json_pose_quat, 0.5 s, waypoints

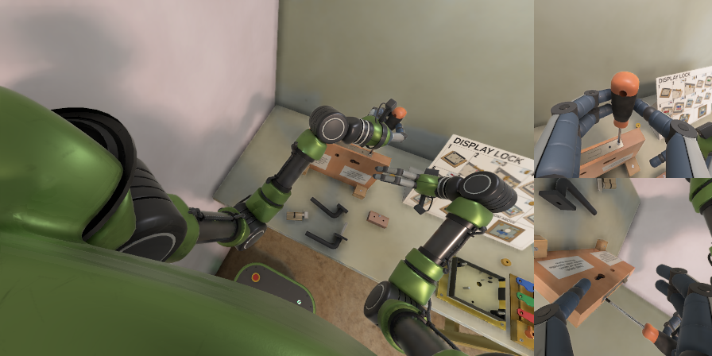R 546 -138 233, 6 91 -41, -47 39 79, 90, tips 0 -54 145, 12 53 147, -12 53 146. L 631 -83 364, 86 -38 -34, -41 -91 -2, 25, tips 0 21 144, 12 -21 146, -12 -20 146. Base. Camera 88 29 825, 43 22 -88, 46 -89 0
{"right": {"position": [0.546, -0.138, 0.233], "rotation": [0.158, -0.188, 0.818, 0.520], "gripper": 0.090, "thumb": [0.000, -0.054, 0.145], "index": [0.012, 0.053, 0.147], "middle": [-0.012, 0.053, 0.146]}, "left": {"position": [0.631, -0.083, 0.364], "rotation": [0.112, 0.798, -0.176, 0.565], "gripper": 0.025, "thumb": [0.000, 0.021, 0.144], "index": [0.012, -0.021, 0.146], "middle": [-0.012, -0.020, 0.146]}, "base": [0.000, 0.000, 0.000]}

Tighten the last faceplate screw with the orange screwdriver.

{"right": {"position": [0.547, -0.138, 0.232], "gripper": 0.089, "thumb": [0.000, -0.055, 0.145], "middle": [-0.012, 0.052, 0.146]}, "left": {"position": [0.631, -0.081, 0.360], "rotation": [0.168, 0.777, -0.248, 0.553], "gripper": 0.010, "thumb": [0.000, -0.008, 0.130], "index": [0.012, 0.003, 0.137], "middle": [-0.012, 0.004, 0.137]}, "base": [0.000, 0.000, 0.001]}
